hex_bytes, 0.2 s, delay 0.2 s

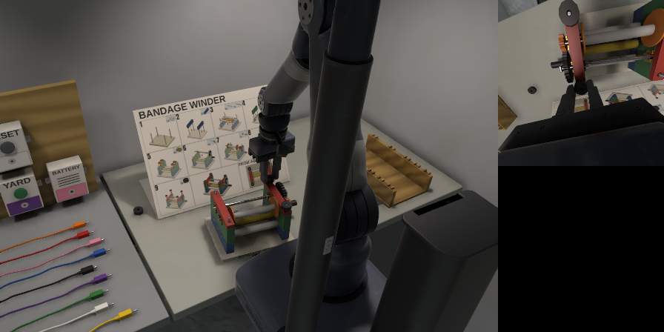R 80 715 940, 0 100 0, -87 0 -50, 24. Base. Camera 851, 2 59 81, 100 -4 0

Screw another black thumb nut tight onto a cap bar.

7F48017EE7FF7FD3E2A43800800800
